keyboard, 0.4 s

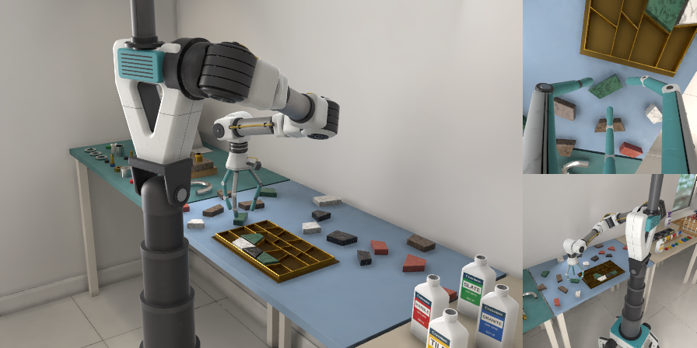R -70 705 1754, 0 100 0, -95 0 -32, 73, tips 0 -43 199, 37 21 199, -37 21 200. Base. Camera 752, 0 31 95, 100 0 0

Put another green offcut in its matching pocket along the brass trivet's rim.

> f4 s1 x9 thumb 0 5 -1 index -4 -2 0 middle 5 -3 -1
